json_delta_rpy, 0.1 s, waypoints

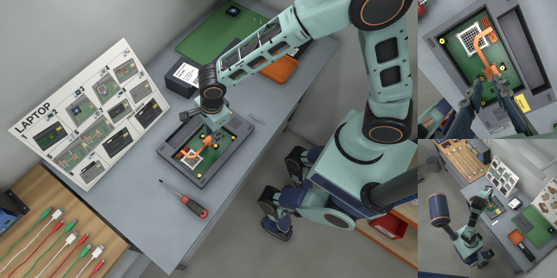R 422 236 84, -1 -1 -100, 96 -28 0, 25. Base. Camera 179 574 884, 27 -36 -89, -79 -61 0

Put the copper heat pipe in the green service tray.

{"arm": {"position": {"x": 11.6, "y": 34.1, "z": -10.0}, "rotation": {"roll": 0.3, "pitch": -0.3, "yaw": 8.1}}, "base": {"forward": 0.1, "left": -0.6, "turn_left": 0.0}}
